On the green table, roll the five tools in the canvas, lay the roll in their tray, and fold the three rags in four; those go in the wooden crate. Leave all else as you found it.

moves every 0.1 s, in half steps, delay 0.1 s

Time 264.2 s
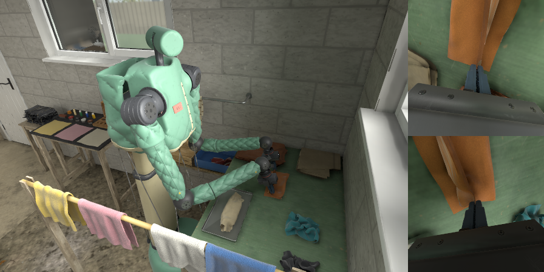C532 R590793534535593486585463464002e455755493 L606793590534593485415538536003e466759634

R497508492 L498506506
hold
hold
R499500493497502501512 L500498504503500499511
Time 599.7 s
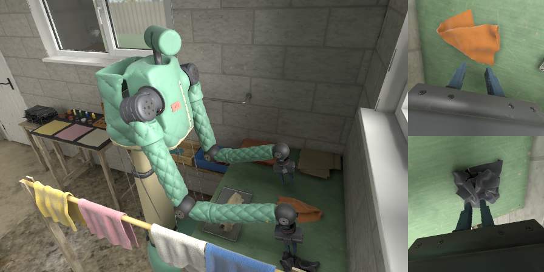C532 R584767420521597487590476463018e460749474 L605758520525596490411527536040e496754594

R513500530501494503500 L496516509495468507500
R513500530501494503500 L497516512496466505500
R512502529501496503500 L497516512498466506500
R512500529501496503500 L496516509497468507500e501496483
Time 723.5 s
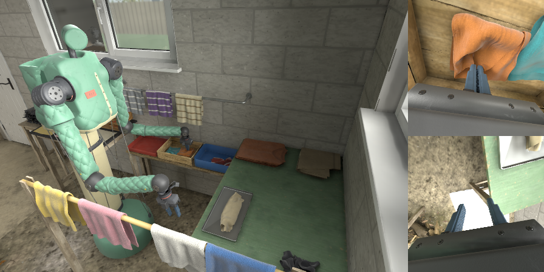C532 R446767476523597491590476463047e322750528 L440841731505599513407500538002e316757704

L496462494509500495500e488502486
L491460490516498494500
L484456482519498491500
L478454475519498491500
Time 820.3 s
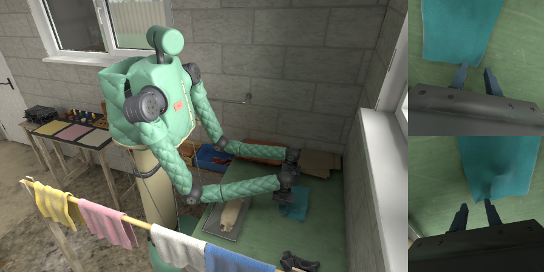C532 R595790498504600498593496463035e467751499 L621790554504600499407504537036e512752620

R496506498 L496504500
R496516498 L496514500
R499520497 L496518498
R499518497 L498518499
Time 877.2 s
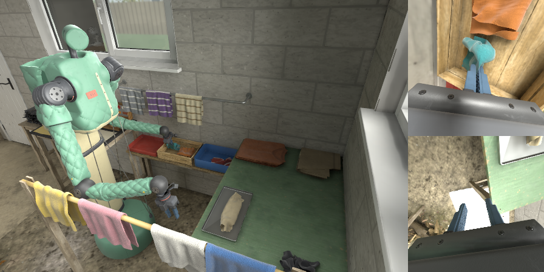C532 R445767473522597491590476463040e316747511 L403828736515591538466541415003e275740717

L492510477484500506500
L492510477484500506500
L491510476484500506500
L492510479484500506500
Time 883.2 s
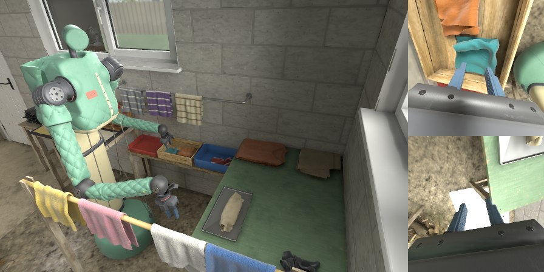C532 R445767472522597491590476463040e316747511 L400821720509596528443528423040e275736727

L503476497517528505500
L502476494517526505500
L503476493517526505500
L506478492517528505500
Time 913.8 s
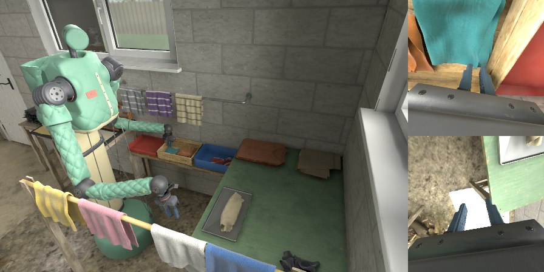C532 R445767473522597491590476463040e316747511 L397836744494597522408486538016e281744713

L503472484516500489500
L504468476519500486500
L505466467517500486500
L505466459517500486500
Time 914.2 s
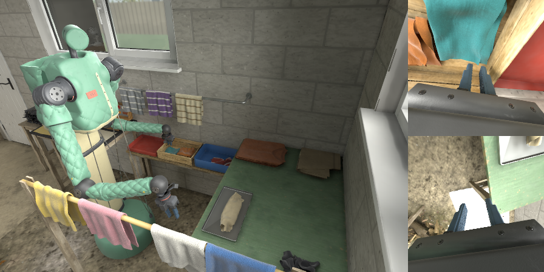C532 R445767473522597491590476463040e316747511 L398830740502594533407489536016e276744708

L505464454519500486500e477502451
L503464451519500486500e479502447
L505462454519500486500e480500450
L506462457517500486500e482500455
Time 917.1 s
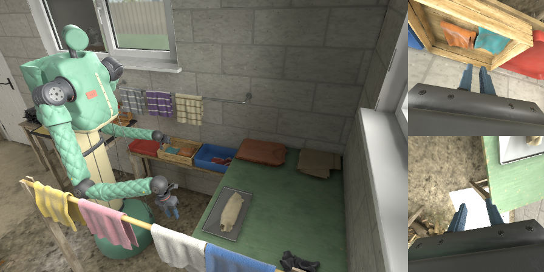C532 R445767472522597491590476463040e316747511 L405803703525575561405507531016e269744691

L532508451488500497500e538520492
L537510440486500496500e543522486
L542508427484500497500e550526485
L550508415482500497500e558528481
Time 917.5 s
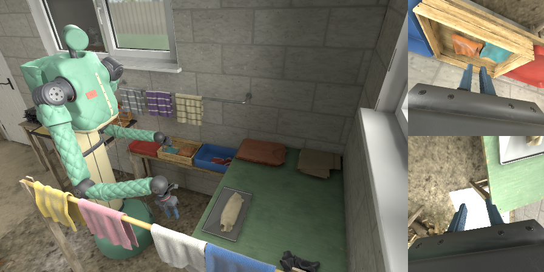C532 R445767472522597491590476463040e316747511 L411805693526579556405510530016e274747690

L554504406480500496500e565528480
L558502396477500497500e570528478
L561498389477500499500e578528477
L565492380477502499500e585528474
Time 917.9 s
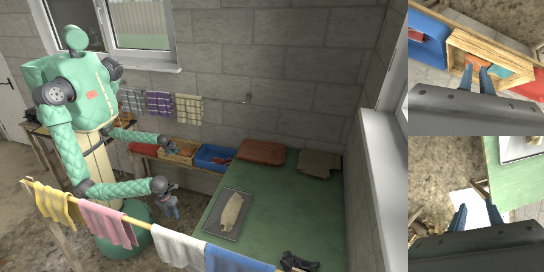C532 R445767472522597491590476463040e316747511 L423806670528586543406517528016e290753684

L565488375477504499500e588526473
L563482373477504499500e589524471
L562474366475504498500e596522469
L560468365476504500500e599518468
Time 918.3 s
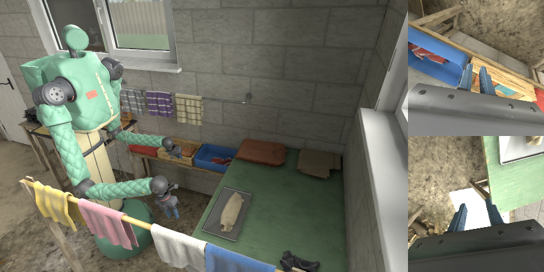C532 R445767472522597491590476463040e315747511 L435804647530591530406522527016e302757680

L557464368478506501500e601514467
L554458369480506502500e603510468
L550452369480506502500e604506466
L544450377481506503500e601502467
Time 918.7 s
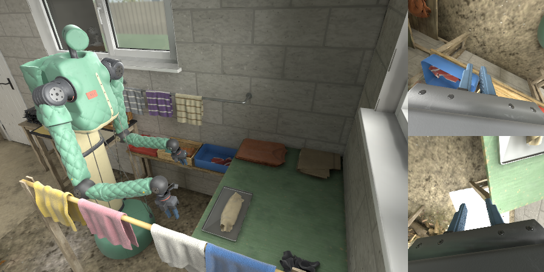C532 R445767472522597491590476463040e315747511 L449796615530595513407526526016e327760672

L541446380484508502500e602498465
L536446387486508503500e601494467
L530446395486508503500e597490468
L527446403488508503500e594486469
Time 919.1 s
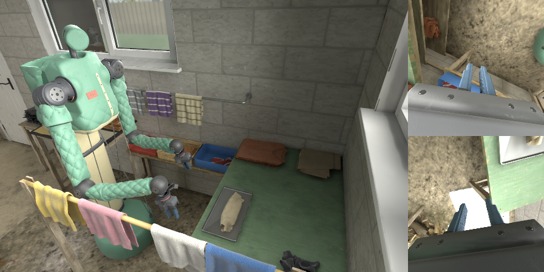C532 R445767472522597491590476463040e315747511 L457786591528596502408527528016e346759666

L523444410489508504500e594482469
L520446419492506503500e590480469
L516450428494506504500e580480471
L514454436497506503500e575478471
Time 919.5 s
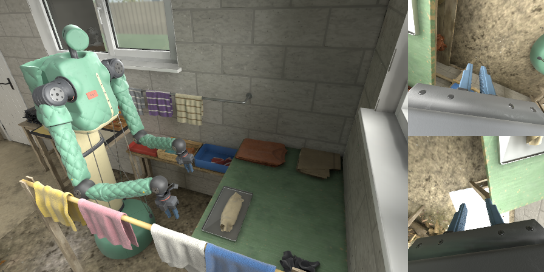C532 R445767472522597491590476463040e315747511 L462775572526596495409526531016e363756661

L513458445497506503500e569478475
L510460452497504503500e562478477
L507464459497504503500e555480478
L505470467e547480481
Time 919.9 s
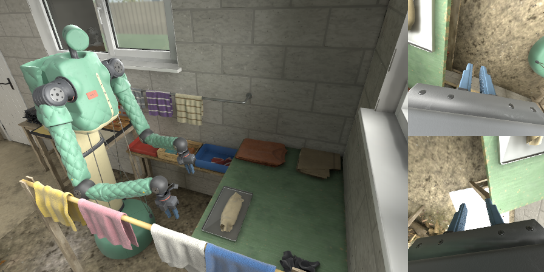C532 R445767472522597491590476463040e315747511 L464768561524597492409525534016e373753658

L504474476499502502500e542482483
L504476480e535484485
L502484486500502500500e527488488
L501488492500502500500
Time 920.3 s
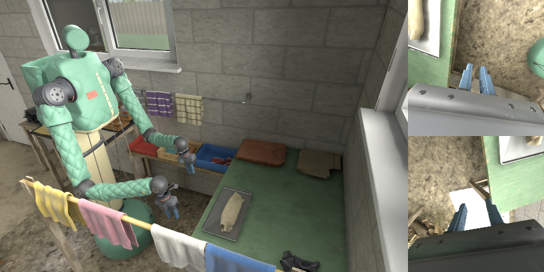C532 R445767472522597491590476463040e315747511 L465762555523597491410524535016e380750655

hold
hold
hold
hold
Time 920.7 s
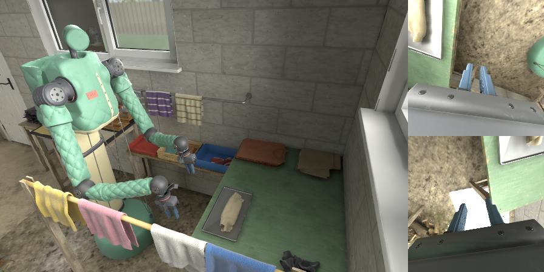C532 R445767472522597491590476463040e315747511 L466761553522597491410524536016e382749655

hold
L497496501
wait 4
B502500500
B504500500
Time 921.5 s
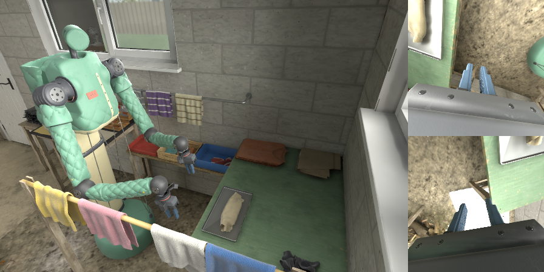C532 R445767472522597491590476463040e315747511 L465761553522597491410524536016e382749654

B506500500
L501498503 B508500500
B511500500
B513500500
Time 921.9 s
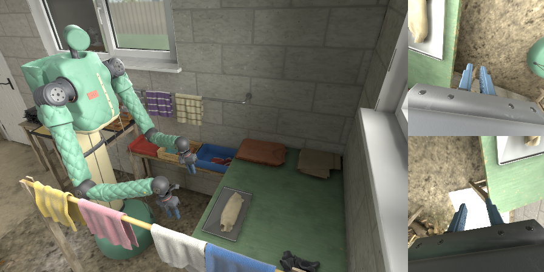C532 R447767471523597491590476463040e317747510 L467761552522597491410524536016e384749654

B515500500
B517500500
B519500501
B521500501
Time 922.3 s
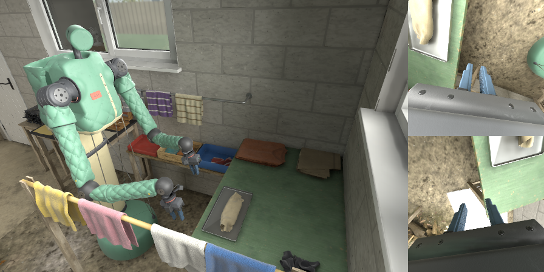C532 R454767469523597491590476463040e325747507 L474761550522597491410524536016e392749651

B522500500
B524500500
B526501500
B528501501
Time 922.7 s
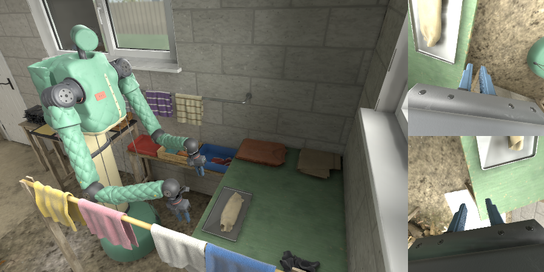C532 R463767465523597491590476463040e334747503 L483761546522597491410524536016e401749647

B530500501
B531500501
B533500500
B534500500
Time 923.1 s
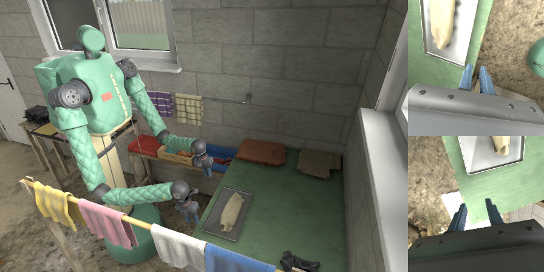C532 R475767461522597491590476463040e346747498 L495761542522597491410524536016e413749642

B535500500
B536500501
B536500501
B537500501
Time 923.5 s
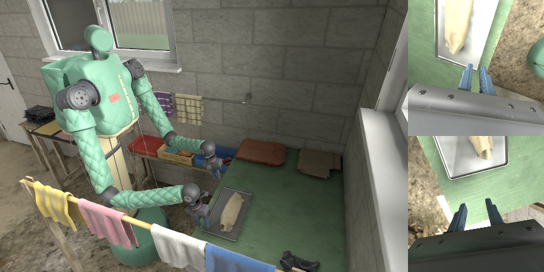C532 R486767456523597491590476463040e356747494 L507761537522597491410524536016e423749638

B539500500
B540500500
B539501500
B540501501
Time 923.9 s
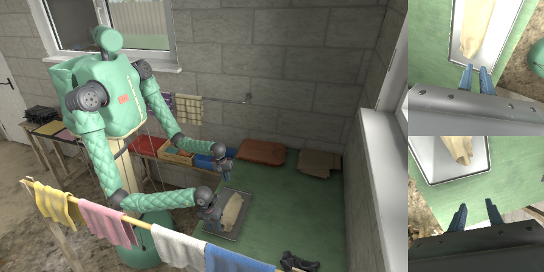C532 R503767450523597491590476463040e375747487 L523761531522597491410524535016e441749631

B540500501
B540500501
B540500500
B540500500
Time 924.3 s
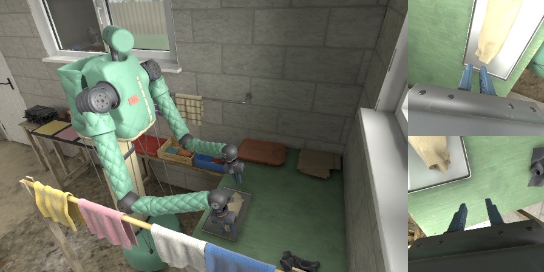C532 R519767444523597491590476464040e391747481 L539761525522597491410524535016e457749625

B540500501
B539501501
B538501501
B538500500
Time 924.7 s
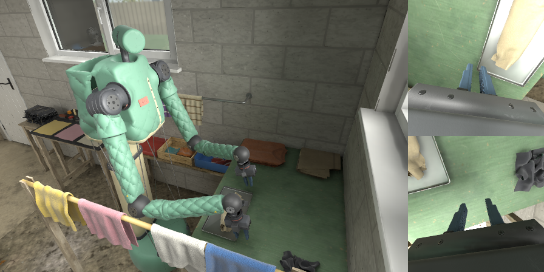C532 R533767439523597491590476464040e402747476 L553761520522597492409524535016e468749621

B538500500
B536500501
B536500501
B535500501
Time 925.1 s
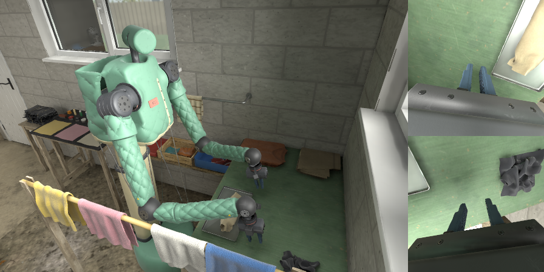C532 R549767433523597491590476464040e421747469 L569761514523597492409524535016e486749614

B534500500
B532500500
B531500500
B529500501
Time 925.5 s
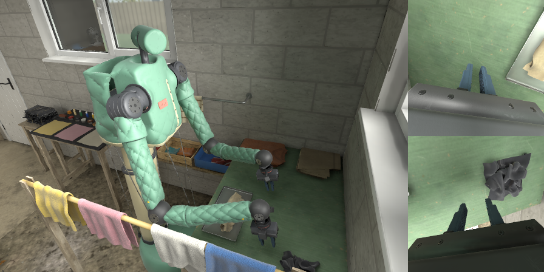C532 R561767428523597491590476464040e430747465 L580761509522597492409524535016e496749610

B529500501
B526501500
B525501500
B523500500
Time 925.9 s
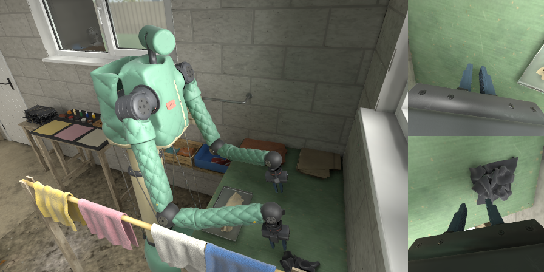C532 R573767424523597491590476464040e444747460 L592761505522597492409524535016e509749605

B520500501
B518500500
B517500500
B515500500
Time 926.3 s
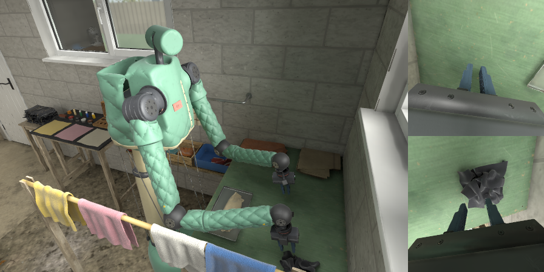C532 R581767421523597491590476464040e451747457 L600761502522597492409524535016e516749602

B513500501
B511500500
B508500500
B506500500
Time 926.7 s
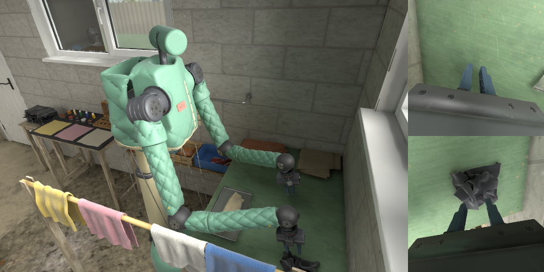C532 R586767419523597491590476464040e455747456 L605761501523597492409524535016e520749601

hold
B502500500
hold
hold
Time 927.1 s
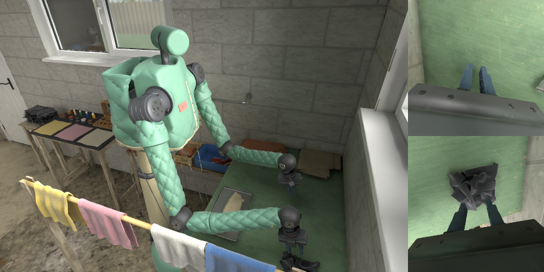C532 R587767419523597491590476464040e456747455 L606761500523597492409524535016e521749600

hold
R491500496502502501497 L490506474498502504522
R483502488504502502500 L480516446496502505500
R478504484505502504500 L475518431495502507500
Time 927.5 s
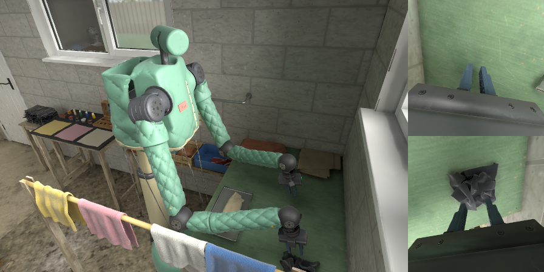C532 R586767418522597492590476463040e456747455 L605762496521597491409523535024e521749596

R480506487505502504500 L476518435495502507500
R481506489505502504500 L477518436495504507500
R482508490505502504500 L477518438495504507500
R482506490506504502500 L478518440495502507500
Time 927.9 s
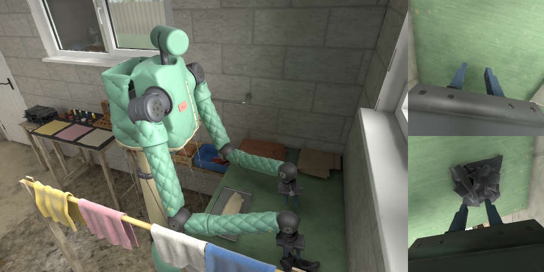C532 R583769415520598494590480462037e454747454 L601766484517598488409520536038e520748589

R484508491506504502500 L479518443495502507500e493488449
R483508493505502504500 L478518445495504507500e493488449
R483510493505502504500 L478516445496504505500
R485510494505504504500 L477518447497502503500
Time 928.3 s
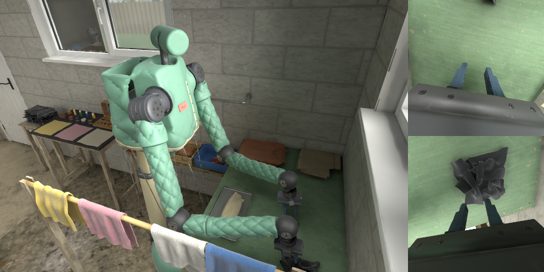C532 R579772412517599498590484459037e453747453 L596771470511598484409516538038e518746578

R485510494503504503500 L477518447498502504500
R487512494503504503500 L480516450500502504500
R487514494503504503500 L480514450502502505500e522474459
R487516494502504505500 L477516451502504505500e535472469
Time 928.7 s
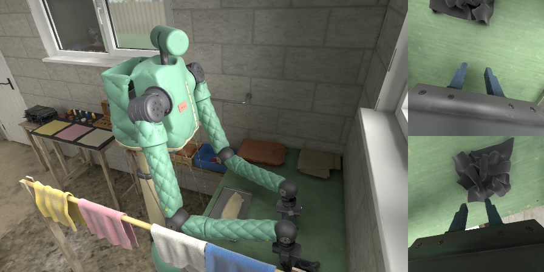C532 R577774411515599500589487456037e452747453 L592775460508598484409514539038e517744572

R489516495502504505500 L479516452e529472467
R489516495503506503500 L482516455501502503500e517474460
R490516498503506503500 L481516459500502504500e523474462
R490518498503504503500 L484516462500502504500e534472471
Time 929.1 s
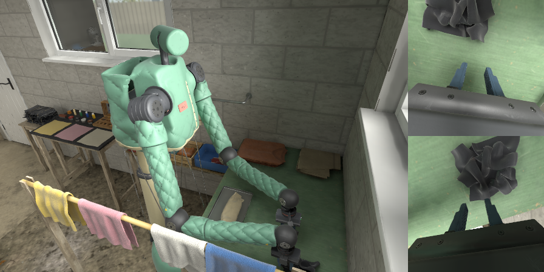C532 R574779409511599502587491452037e452748453 L588780448505599486409510541038e522739565

R492516499503504503500 L486518468500502504500e529472469
R494518499503504503500 L488518471501502503500e518472464
R495518502500504504500 L485518474501504503500e520472469
R495520502498504504500 L489516476e531470474
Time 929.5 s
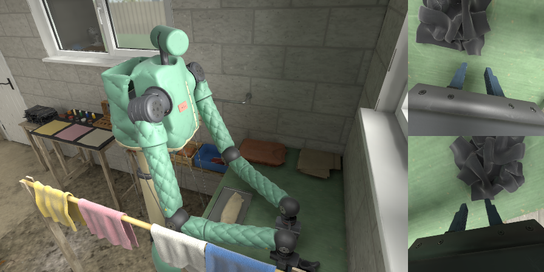C532 R573784408509600504586495450037e452747454 L585785441502599487410508542038e526735561

R495520502499504502500 L492516479502502501500e527472472
R496520500501504503500 L492518483502502501500
R497518501501504503500 L491514485501502503500
R497510501 L496508494
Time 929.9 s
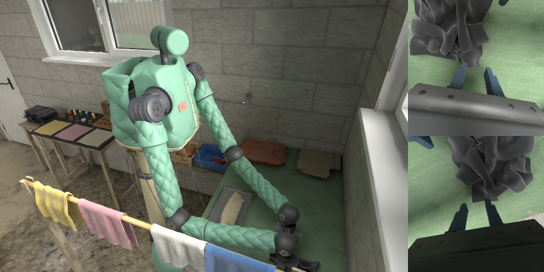C532 R572789408506600504585497447037e452748455 L583789436501599488411506544038e528732557

R498502504
hold
hold
hold
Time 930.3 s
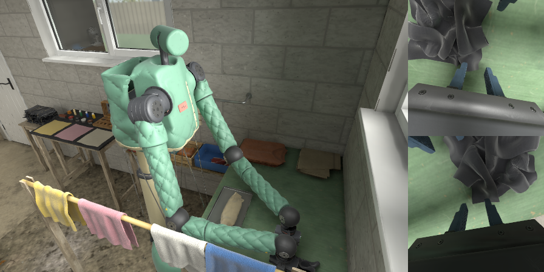C532 R572790408506600504585497447037e452748455 L583790435500599488411505544038e528731557

hold
L500496500
hold
hold
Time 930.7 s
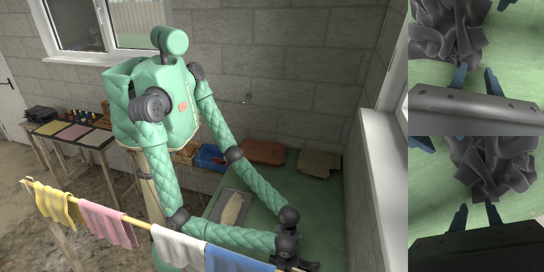C532 R572790408506600504585497447037e452748455 L583790435500599488411505544038e528731557

hold
R498504504 L497504503
R497514503 L497514503
R497518503 L497518503
R499518502e515500506 L498518504
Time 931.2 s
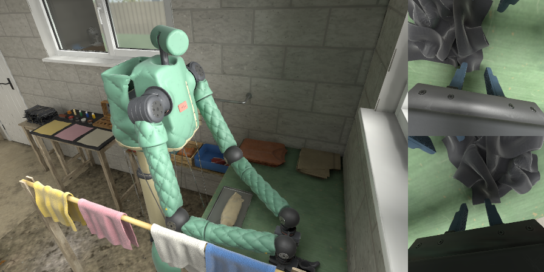C532 R572793408506600504585497447037e452748455 L583793435500599488411505544038e528731557

R499518502 L497518501
R498518504 L497518501e516484487
R497516501 L497516503e524480491
R498516504 L499518506e524480491
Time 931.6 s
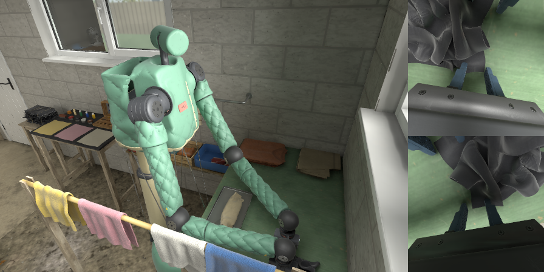C532 R572797408506600504585497447037e452749456 L583796435500599488410505544038e528731556

R498508504 Le514484487
L500504504
hold
hold
